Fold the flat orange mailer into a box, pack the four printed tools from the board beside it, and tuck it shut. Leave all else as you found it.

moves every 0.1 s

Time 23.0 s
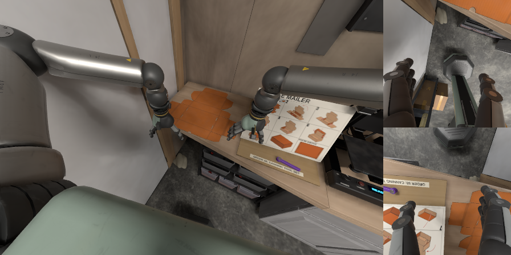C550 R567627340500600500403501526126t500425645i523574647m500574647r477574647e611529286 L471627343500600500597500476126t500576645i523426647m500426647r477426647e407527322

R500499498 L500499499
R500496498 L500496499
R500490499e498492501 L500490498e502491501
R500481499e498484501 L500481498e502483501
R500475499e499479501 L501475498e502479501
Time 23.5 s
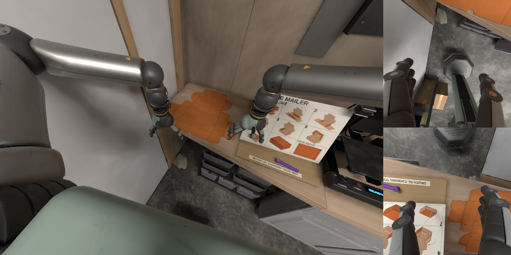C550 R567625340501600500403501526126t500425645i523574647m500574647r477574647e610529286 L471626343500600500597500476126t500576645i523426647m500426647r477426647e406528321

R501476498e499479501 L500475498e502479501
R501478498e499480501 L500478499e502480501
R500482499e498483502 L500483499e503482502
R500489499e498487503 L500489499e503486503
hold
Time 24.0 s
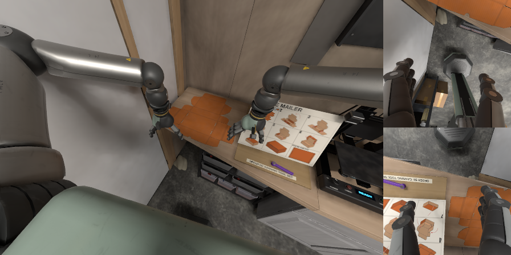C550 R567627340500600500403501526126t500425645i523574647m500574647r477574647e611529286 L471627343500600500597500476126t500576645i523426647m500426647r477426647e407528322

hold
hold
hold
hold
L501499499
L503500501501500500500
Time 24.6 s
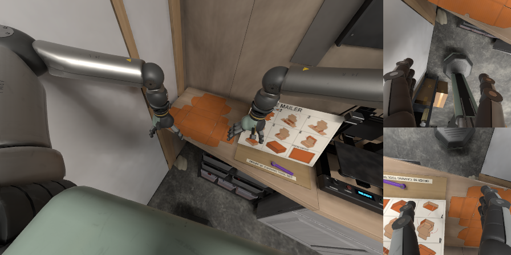C550 R567627340501600500403501526126t500425645i523574647m500574647r477574647e611529286 L471627343500600500597500476126t500576645i523426647m500426647r477426647e407527322

L506501503503501500500
L510501506505501499500e506507505
L515502510506501498500e508511507
L519504513507501498500e511512509
R500499499 L524504515509501497500e513515510
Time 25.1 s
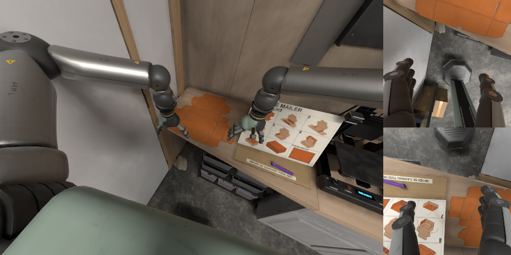C550 R567627340501600500403501526126t500425645i523574647m500574647r477574647e611529286 L478629350502599510597500474126t500576645i523426647m500426647r477426647e410531325

L529504517511500496500e514519511
L533503518512500495500e515521511
L536503518513500494500e517525511
L540502518514499493500e519530511
L542500518514498491500e519534510
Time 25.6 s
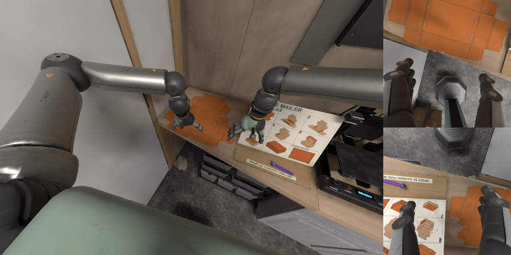C550 R567627340501600500403501526126t500425645i523574647m500574647r477574647e610529286 L498631361512594533597497474126t500576645i523426647m500426647r477426647e419543331

Re498502502 L544498517514496490500e519536508
L543496516514494489500e520538506
L543494515514493487500e518541503
L543492515512490485500e519545500
L542489515510486482500e520546497
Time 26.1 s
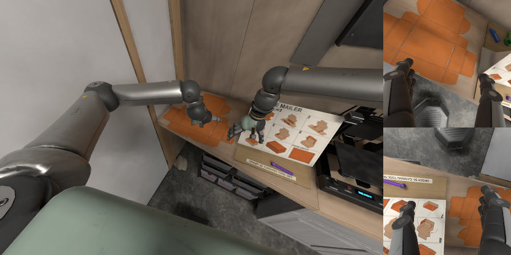C550 R567627340500600500403501526126t500425645i523574647m500574647r477574647e610529286 L519628370524580555597482484126t500576645i523426647m500426647r477426647e429564333

L541486515507481477500e521548493
L539483517502476472500e521548489
L535481520497472468500e521547486
L528481524493467465500e521545484
L518486527489464462500e520542481
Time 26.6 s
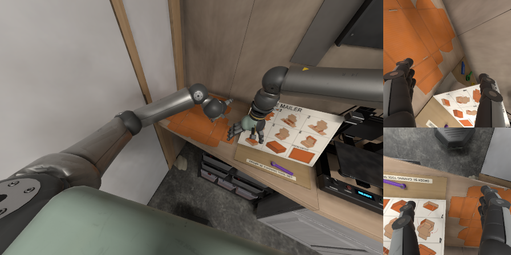C550 R566627340500600500403501526126t500425645i523574647m500574647r477574647e610529286 L540619384531564570566432533126t500576645i523426647m500426647r477426647e442589327

L508491529486462461500e518538479
L497498531483460462500e517533479
L488506530482460464500e516527480
L481515528481460465500e514525480
L476523525481461467500e512523480
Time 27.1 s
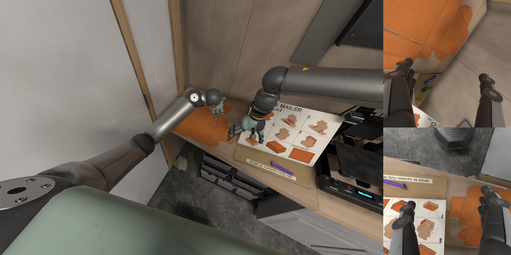C550 R566627340500600500403501526126t500425645i523574647m500574647r477574647e610529286 L535623400523569568472438573126t500576645i523426647m500426647r477426647e452608315

L472529520482462471500e511519481
L470534515482464475500e511517482
L470536509483467478500e510514483
L471537504485470482500e508512485
L474535500487474486500e507509487
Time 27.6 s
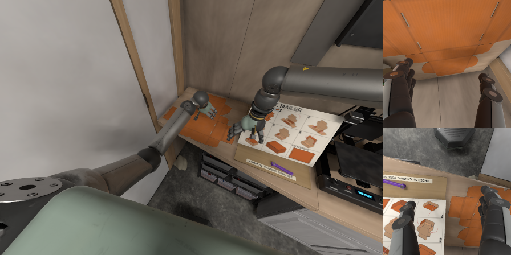C550 R566627340500600500403501526126t500425645i523574647m500574647r477574647e610529286 L521641406516580557417480552126t500576645i523426647m500426647r477426647e458618304

L478532497489478489500e507508489
L483526495491482492500
L488518495493488494500
L492511496496493497500
L496504498499497499500
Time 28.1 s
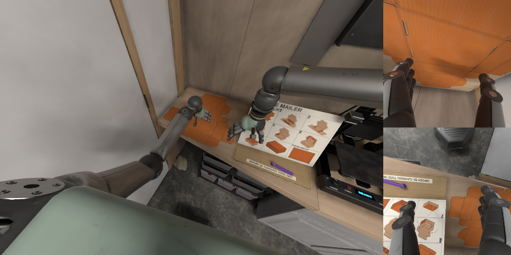C550 R566627340500600500403501526126t500425645i523574647m500574647r477574647e610529286 L513655404513587548403500526126t500576645i523426647m500426647r477426647e461622299

hold
hold
L500498499
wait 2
L499497498
hold
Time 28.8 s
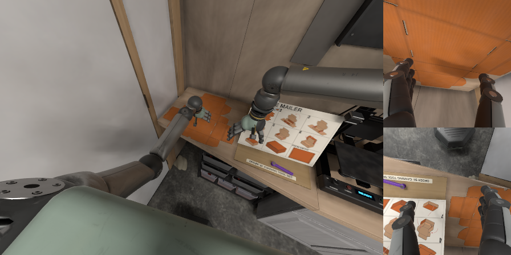C550 R566627340500600500403501526126t500425645i523574647m500574647r477574647e610529286 L512654404513587548403500526126t500576645i523426647m500426647r477426647e460622299

hold
hold
B501502499
B505509495
B511520489
B518532482
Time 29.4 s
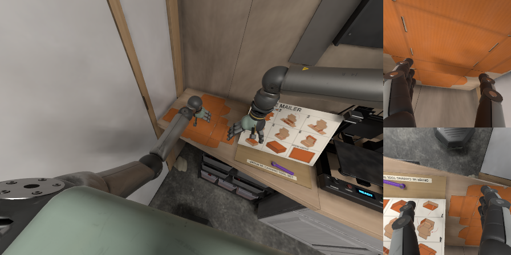C550 R566627341500600500403500526126t500425645i523574647m500574647r477574647e609529288 L512654405513586549403499526126t500576645i523426647m500426647r477426647e459622299

B524541477
B528548473
B530551471
B531552471
B530551471
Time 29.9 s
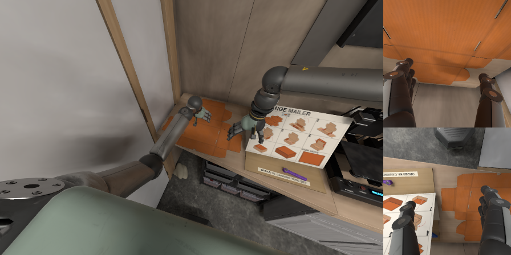C550 R567627340501600500403501526126t500425645i523574647m500574647r477574647e612529285 L513654404513587548403500526126t500576645i523426647m500426647r477426647e462622296

B526546473
B522539477
B517529484
B511519490
hold
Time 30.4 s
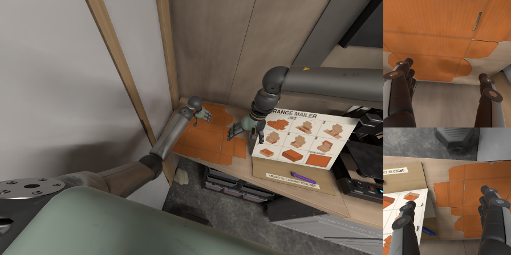C550 R567627339501600499403501526126t500425645i523574647m500574647r477574647e612529284 L513655403513587548403500526126t500576645i523426647m500426647r477426647e462622297

hold
hold
hold
hold
hold
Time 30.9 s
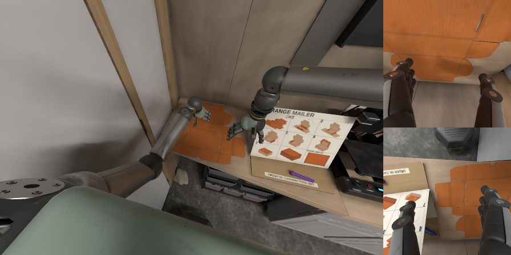C550 R566627340500600500403500526126t500425645i523574647m500574647r477574647e610529287 L512654404513587548403500526126t500576645i523426647m500426647r477426647e460622299

hold
hold
hold
hold
R501505507503505499500t500501500i500499500m500499500r500499500 Lt500498500i500502500m500502500r500502500
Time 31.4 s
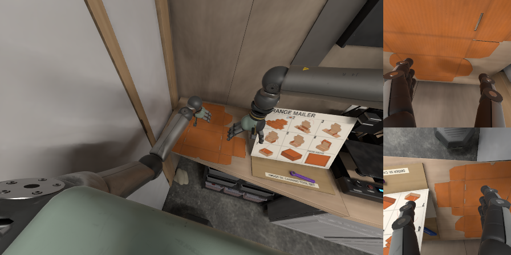C550 R567627340501600500404501527126t500425645i523574647m500574647r477574647e610529287 L512654404513587548403500526126t500576645i523426647m500426647r477426647e460622299

R501511517506509499500t500505500i500495500m500495500r500495500 Lt500495500i500505500m500505500r500505500
R501516523508512499500t500508500i500492500m500492500r500492500 Lt500492500i500508500m500508500r500508500
R502517526510515499500t500510500i500490500m500490500r500490500 Lt500490500i500510500m500510500r500510500
R503518526511516499500t500510500i500490500m500490500r500490500 Lt500490500i500510500m500510500r500510500
R503517526511515499500t500508500i500490500m500490500r500490500 Lt500491500i500511500m500511500r500511500
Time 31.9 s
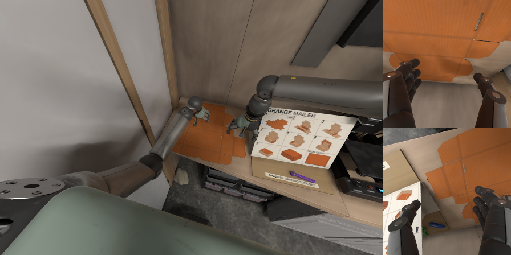C550 R568635352504599514412497548109t500435646i523562647m500562647r477562647e609536289 L513654404513587548403500526109t500565645i523438647m500438647r477438647e460622299

R503517526511515500500t500507499i500489499m500489499r500489499 Lt500493500i500511500m500511500r500511500
R502518526512515501500t500506499i500489499m500489499r500489499e494517507 Lt500494500i500511500m500511500r500511500
R502518527512514501500t500506500i500489500m500489500r500489500e493518507 Lt500494500i500511500m500511500r500511500
R503518527511514502500t500507499i500490500m500490500r500490500e492518507 Lt500493500i500504500m500504500r500504500
R503519527512514502500t500508499i500489500m500489500r500489500 Lt500492499i500504500m500504500r500504500
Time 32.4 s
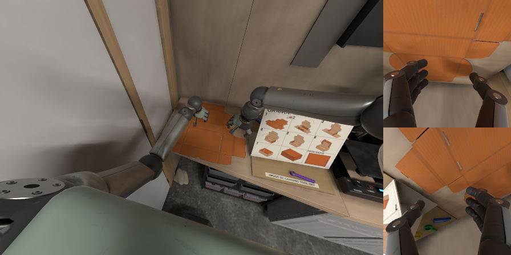C550 R570647370510594534431482570081t500446645i523544646m500544646r477544646e605545293 L512654404513587548403500526084t500555646i523453647m500453647r477453647e460622299

R503517526512514503500t500509500i500489500m500489500r500489500 Lt500491499
R503517526512514504500t500510500i500488500m500488500r500488500 Lt500499500i500503500m500503500r500503500
R503517526512513504500t500510500i500495500m500495500r500495500 Lt500488500i500509499m500509499r500509499
R502515521510511503500t500510500i500495500m500495500r500495500 Lt500499500i500501500m500501500r500501500
R501510515508508502500t500510500i500497500m500497500r500497500 Lt500497500
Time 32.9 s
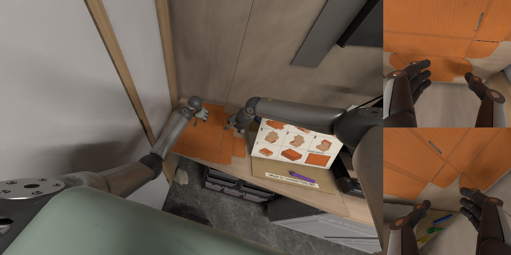C550 R572656384514586549451463579057t500458645i523533647m500533647r477533647e602557295 L512654404513587548403500526070t500546645i523458647m500458647r477458647e460622299

R500505507t500511500i500497500m500497500r500497500
R499501501t500507499i500496499m500496499r500496499
R499498499501500500500t500501500i500499500m500499500r500499500
Rt500501500
Rt500506499i500498500m500498500r500498500
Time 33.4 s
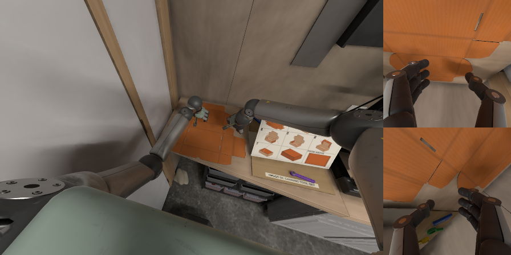C550 R572657385515585551452461579047t500465645i523530646m500530646r477530646e601559295 L512654404513587548403500526073t500546645i523456647m500456647r477456647e460622299

Rt500517497i500492499m500492499r500492499
Rt500501500i500501500m500501500r500501500
Rt500497501i500502501m500503501r500503501 L499499499
R499498498i500504501m500504501r500504501
hold
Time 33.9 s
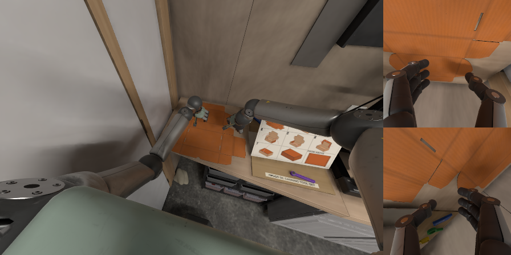C550 R572657385515585551452461579043t500469645i523530647m500530647r477530647e601559295 L512654404513587548403500526073t500546645i523456647m500456647r477456647e460622299

hold
hold
R505514509497503494500 L490509483496501498500
R510528517495506489500 L480519466492502497500
R505530512496505492500e454524515 L476525459491503496500
R500522503 L478523463491503496500
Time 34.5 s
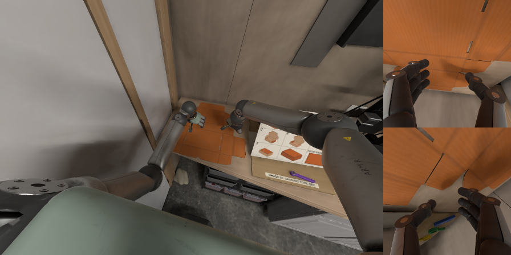C550 R575666390526585546454469583044t500468645i523530647m500530647r477530647e587565300 L506661392518590540404506528073t500546645i523456647m500456647r477456647e461628287

R500511498 L488523476490501501500
L499521492489499505500
R502500499 L502518500491499505500
R500502500 L500515501495500503500
R498505499 L499512499
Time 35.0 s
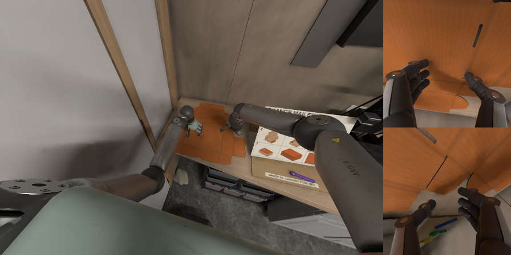C550 R574669390526585546454469583044t500468645i523530647m500530647r477530647e585568300 L503672387514596525404507527073t500546645i523456647m500456647r477456647e463628288

R498508498 L499510498
R499510498 L499513497
R500509499 L499516498
R500505501 L499517498
hold
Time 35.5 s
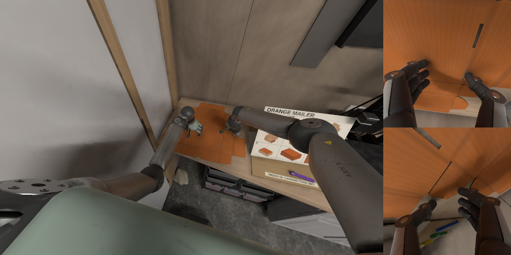C550 R575673392527585546454469583043t500470644i523530647m500530647r477530647e583571302 L503673389514595526404506527072t500546645i523456646m500456647r477456647e463627291

R499505502500500500500
Rt500497501
hold
R498502502500500500500t500497501
R495500504500501499500
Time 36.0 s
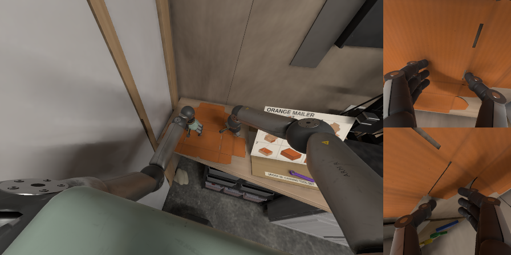C550 R574672392527585545454470583044t500469644i523530647m500530647r477530647e582571303 L503673389513596526404506527072t500546645i523455646m500456647r477456647e463627292

R487501505t500497501 Li500500502
R482501505501500501500 L499516497
R487500503502497506500
R491499500503493512500
R494499498503491515500t500503500 Li500500502
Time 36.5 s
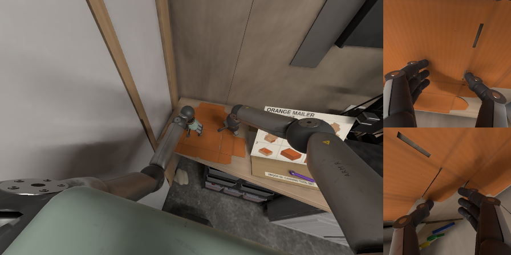C550 R571671394521585548452466581049t500463646i523530647m500530647r477530647e585571302 L503673389513596525404506527072t500546645i523456646m500456647r477456647e463627291

R494498497504491515500t500505500
R493498498504492515500e533496486
R493497499504492515500t500506500e528498487
R491496499503495512500t500508499 Li500498502
R490496500502498507500t500509499
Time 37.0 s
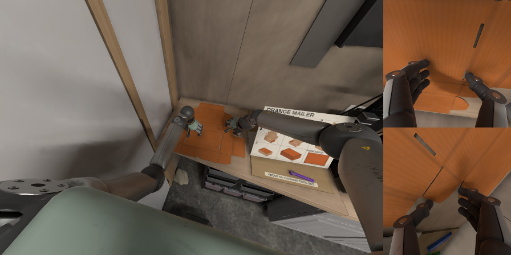C550 R571670392495584554451451572050t500462646i523530647m500530647r477530647e601569296 L503673389514596525404506527073t500547645i523457646m500456647r477456647e462627291

R490494502501500504500t500511498 Lt500498501
R489492502501501504500t500512498
R487489503500503504500t500513498 Li500497502
R485487504500505503500t500514497
R480485505501506505500t500514497
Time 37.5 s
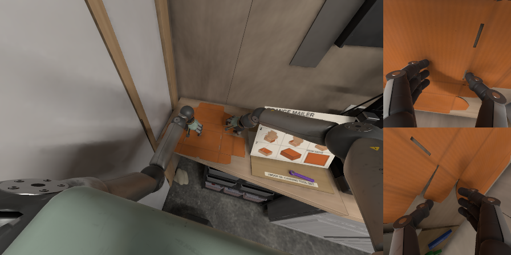C550 R571666393495584555455449574049t500463646i523530647m500530647r477530647e602567295 L502673389514596525404507527073t500547645i523457647m500456647r477456647e462627291

R474485506501508507500t500515497 Lt500497501
R468486507501510506500 L500517497i500495502
R462489509501511504500t500512498
R459494510500512503500e471503513 Lt500493501i500490502
R463500510500512503500t500501501e469506513 Lt500493500i500488502
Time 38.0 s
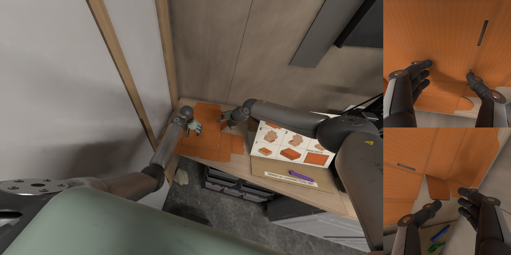C550 R560656397502583556472446580030t500482640i523530647m500530647r477530647e595565300 L502673390515596525404508527075t500549646i523462646m500456647r477456647e463627292

R472506509502511503500t500492504e476509508 Li500487501
R481502508504509505500t500490503e486508504 Lt500495500i500487501
R484506505505506508500t500490502
R485512503506503511500 Li500489501
R488517503506501512500 Li500488501
